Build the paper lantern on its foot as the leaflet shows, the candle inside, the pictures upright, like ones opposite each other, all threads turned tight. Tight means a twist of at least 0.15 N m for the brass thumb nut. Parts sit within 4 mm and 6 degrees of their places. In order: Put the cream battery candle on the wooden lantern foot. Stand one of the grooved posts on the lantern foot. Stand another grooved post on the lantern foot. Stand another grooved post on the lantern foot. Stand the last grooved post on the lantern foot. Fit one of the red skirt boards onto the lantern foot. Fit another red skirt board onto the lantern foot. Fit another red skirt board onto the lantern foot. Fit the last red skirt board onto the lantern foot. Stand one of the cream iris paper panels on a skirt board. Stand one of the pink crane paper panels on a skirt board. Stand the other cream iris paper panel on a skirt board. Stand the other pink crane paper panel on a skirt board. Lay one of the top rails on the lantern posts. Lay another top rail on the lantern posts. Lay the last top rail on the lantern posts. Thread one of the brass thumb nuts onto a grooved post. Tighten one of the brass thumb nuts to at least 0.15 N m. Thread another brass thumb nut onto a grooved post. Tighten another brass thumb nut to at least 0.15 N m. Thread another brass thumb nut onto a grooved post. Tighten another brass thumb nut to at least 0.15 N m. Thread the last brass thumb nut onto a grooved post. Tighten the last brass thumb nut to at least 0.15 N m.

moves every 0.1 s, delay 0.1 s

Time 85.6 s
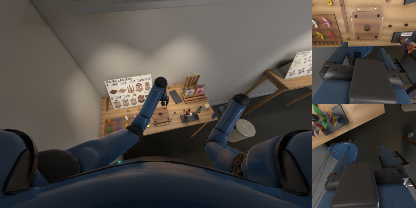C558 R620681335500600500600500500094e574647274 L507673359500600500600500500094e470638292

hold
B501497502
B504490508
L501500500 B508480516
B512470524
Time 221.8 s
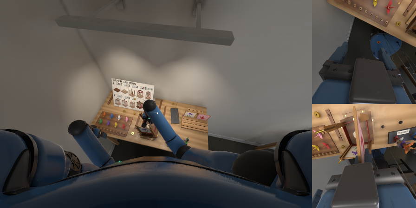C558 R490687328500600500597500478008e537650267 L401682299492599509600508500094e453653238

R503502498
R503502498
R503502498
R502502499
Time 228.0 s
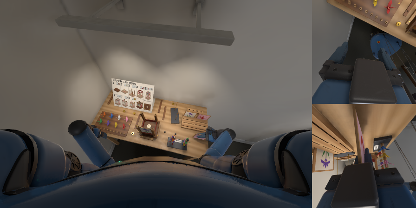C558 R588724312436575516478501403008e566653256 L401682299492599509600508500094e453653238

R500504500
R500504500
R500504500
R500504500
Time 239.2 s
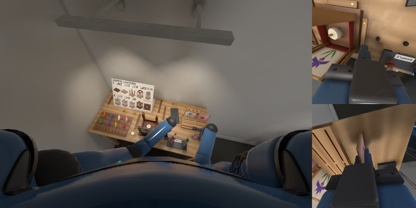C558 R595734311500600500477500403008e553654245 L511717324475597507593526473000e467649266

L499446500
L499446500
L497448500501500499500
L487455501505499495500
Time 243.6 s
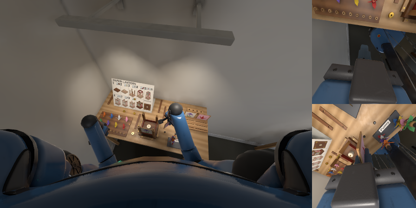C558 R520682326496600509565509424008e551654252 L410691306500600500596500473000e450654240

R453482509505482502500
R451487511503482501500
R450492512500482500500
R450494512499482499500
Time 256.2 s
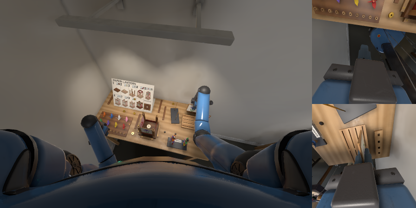C558 R578691363500600501522499597008e562645286 L410691306500600500596500473000e449654240

R457474494
R451479492500500499500
R450481491
R450484490503500500500
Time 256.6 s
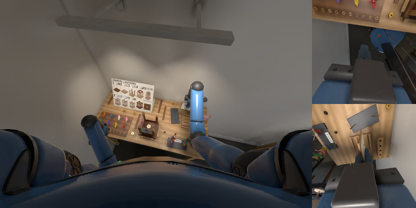C558 R559681360501600501522499597008e555646283 L410691306500600500596500473000e450654240

R449487488505500501500
R449490488505500501500
R449491489505500502500
R448492489504500502500
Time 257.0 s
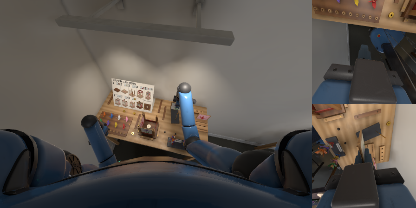C558 R536676355500600509523491597008e548648277 L410691306500600500596500473000e449654240

R447492489503500502500
R447492490502500503500
R448491491501500503500
R448491491501500503500
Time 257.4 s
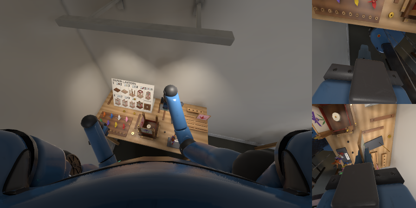C558 R513672351497599513523488597008e542648276 L410691306500600500596500473000e450654240

R448492491
R449494492499499502500
R454499494497499501500
R470507498495500498500
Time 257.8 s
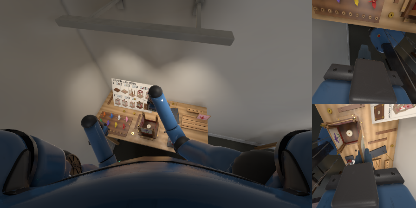C558 R491670347495599511523490597008e533645279 L410691306500600500596500473000e450654240

R486513501493500496500
R495515503492500496500
R498514503493500496500
R499514502496500497500
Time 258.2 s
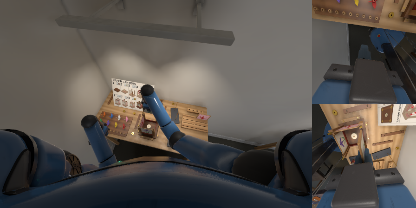C558 R487677348502600500522500597008e528642284 L410691306500600500596500473000e450654239

R499513501
R500510500
R500507500
R500504500
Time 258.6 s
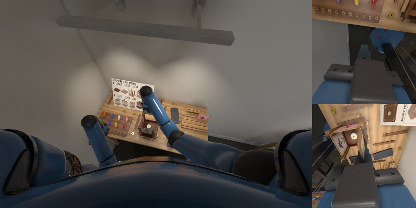C558 R487681348503600499522500597008e528641284 L410691306500600500596500473000e450654240

hold
R500500500
hold
hold
R501501500500500501500
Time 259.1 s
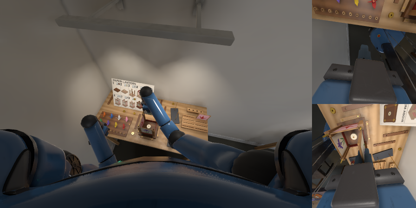C558 R486682348503600499522500597008e528642284 L410691306500600500596500473000e450654240

hold
R501502500500500501500
R501503500500500501500
R501504500
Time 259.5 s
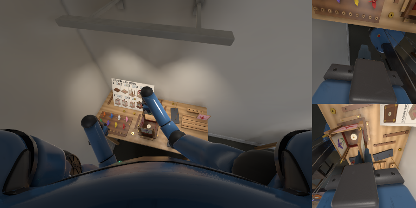C558 R487683348501600499522501597008e529642284 L410691306500600500596500473000e450654240

R500504500
R500504500
R500504500
hold
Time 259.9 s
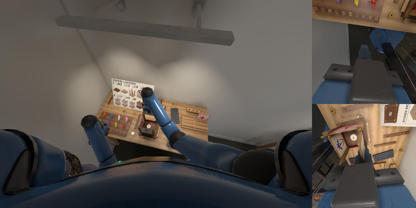C558 R487685349501600499522501597008e529642283 L410691306500600500596500473000e450654240

hold
R500500500
hold
R500502499
R500510499
R500521500
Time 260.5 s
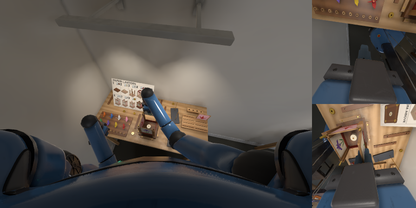C558 R487686348501600499522501597008e529642283 L410691306500600500596500473000e450654240

R500530500
R500534500
R500536500
R500535500501500501500
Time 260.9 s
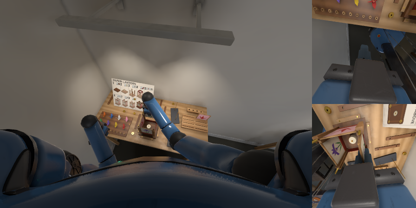C558 R487700349501600499522501597008e530643282 L410691306500600500596500473000e450654240

R500528500
R500519500
R500512500
R500508499500500500510
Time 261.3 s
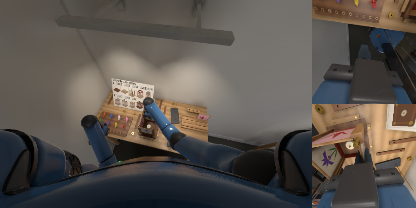C558 R487711349501600499522501597008e530643282 L410691306500600500596500473000e450654240

R500504500
hold
hold
hold
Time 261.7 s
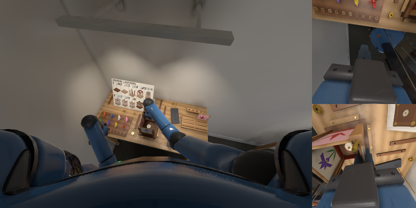C558 R487713349501600499522500597018e530643283 L410691306500600500596500473000e449654240

hold
hold
hold
R500488499
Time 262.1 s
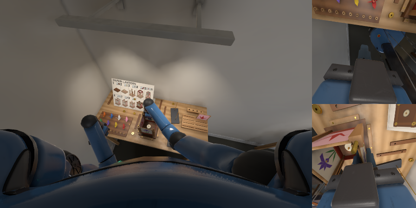C558 R487713349501600499522501597018e530643283 L410691306500600500596500473000e450654240

R500475500
R500463500
R503454500
R514456501
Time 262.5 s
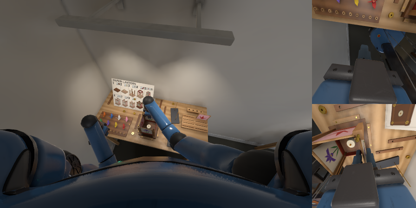C558 R487700348501600500522500597018e530643282 L410691306500600500596500473000e450654240

R528464502
R542480503
R552494503
R555502503
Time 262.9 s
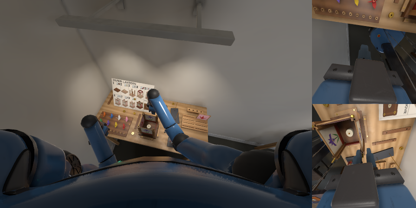C558 R501688350500600500522500597018e538646279 L410691306500600500596500473000e450654240

R554504504
R554506504
R553508503
R553509503
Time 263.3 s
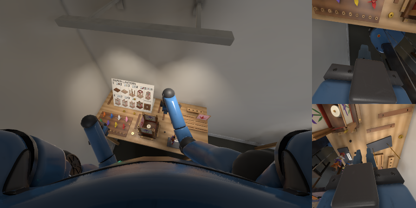C558 R525690351500600499522501597018e546649276 L410691306500600500596500473000e449654240

R554509503
R554508504
R553508504
R553509503
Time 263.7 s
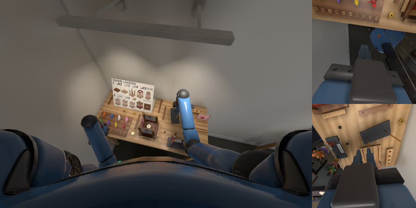C558 R549694353500600499522501597018e553649275 L410691306500600500596500473000e450654240

R553509503
R553508504501500500500
R553508504
R553508504
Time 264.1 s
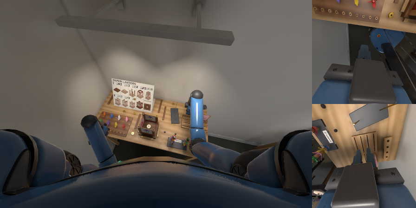C558 R572698354499600500522500597018e560648277 L410691306500600500596500473000e450654240

R553508504
R553508504
R552509504
R548511503
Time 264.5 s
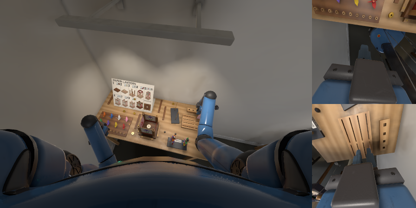C558 R596702356499600500522500597018e569645282 L410691306500600500596500473000e450654240

R542512503
R526514502
R511515501
R502511500
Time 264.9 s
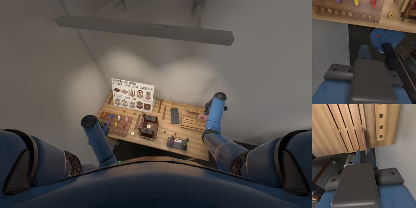C558 R611708357499600500522500597018e574642286 L410691306500600500596500473000e449654240

R500506501
R500504501
R500502500
hold
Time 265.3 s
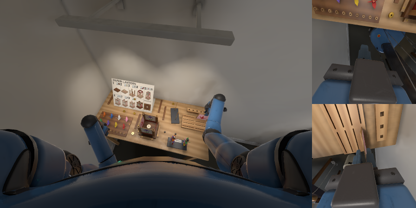C558 R612711357500600500522500597018e575642287 L410691306500600500596500473000e450654240

hold
hold
R499509500
R498520501
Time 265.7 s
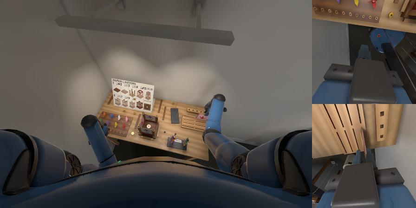C558 R611711357500600500522500597018e575641287 L410691306500600500596500473000e449654240

R499528501
R500531500
R500530500
R500526500
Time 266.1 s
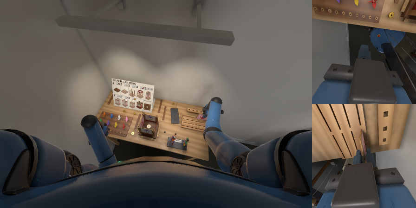C558 R611724357500600500522500597018e577639291 L410691306500600500596500473000e450654240

R500519500
R500513500
R500506500
R500502499
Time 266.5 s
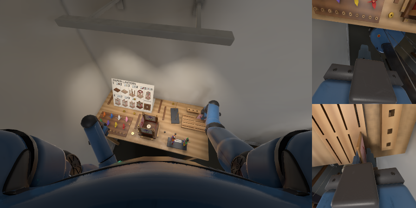C558 R611732357500600500522500597018e579636294 L410691306500600500596500473000e450654240

hold
R500500500500500500482
hold
hold
hold
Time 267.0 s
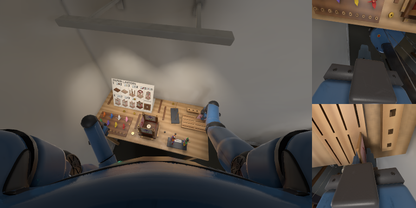C558 R611732357500600500522500597014e579636295 L410691306500600500596500473000e450654240

hold
hold
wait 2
R500493500
R500486500
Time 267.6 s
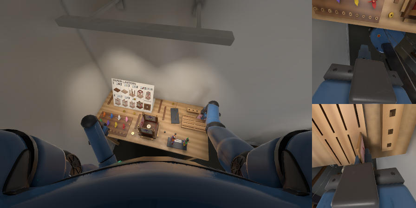C558 R611732357500600500522500597008e578636294 L410691306500600500596500473000e449654240

R500480499
R500476500
R500477499
R500480499
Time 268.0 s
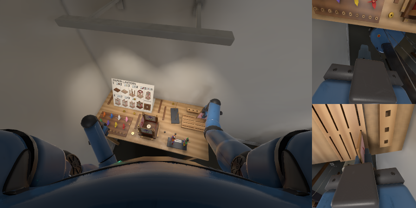C558 R611723357500600500522500597008e576640289 L410691306500600500596500473000e450654240

R500487500
R500492501
R500496500
R500498500
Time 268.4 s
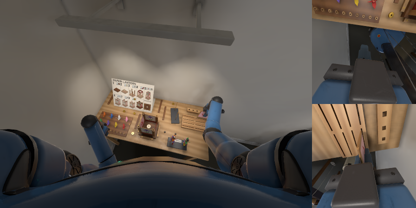C558 R611717357500600500522500597008e575641288 L410691306500600500596500473000e450654240

hold
hold
hold
R490495495500504500500
R480491489500508500500
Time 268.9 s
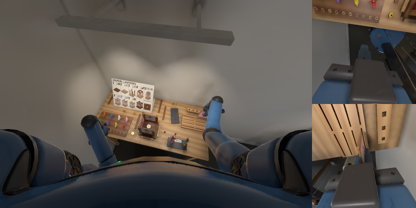C558 R609716356500600500525500597008e574642286 L410691306500600500596500473000e449654239

R469487483500513500500
R460482479500517501500
R455480477500518501500
R454481478499519500500
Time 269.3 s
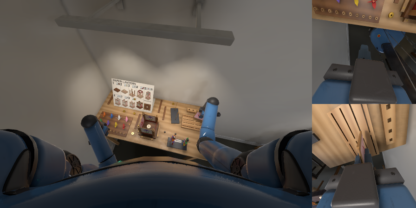C558 R593709348500600501546499589008e564649273 L410691306500600500596500473000e450654240

R454481479499519500500
R455481481500519501500
R454481482500519501500
R453481483499520501500
